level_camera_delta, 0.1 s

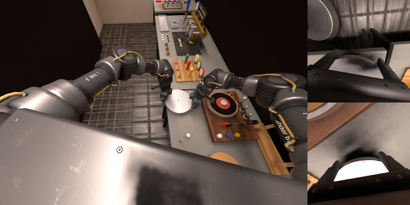R 271 715 391, -12 99 3, -26 0 -97, 110. L 90 714 439, 11 99 -3, 26 0 97, 110. Base. Camera 751, 0 87 49, 100 0 0

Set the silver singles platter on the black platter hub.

R493500502 L508500498500500500500 B500500500
